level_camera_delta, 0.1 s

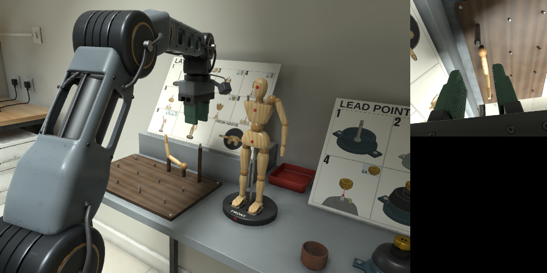R -17 197 779, 0 100 -1, -58 0 -82, 36. Base. Camera 387, 1 31 95, 100 -3 0

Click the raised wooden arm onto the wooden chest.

R479544515501498501500
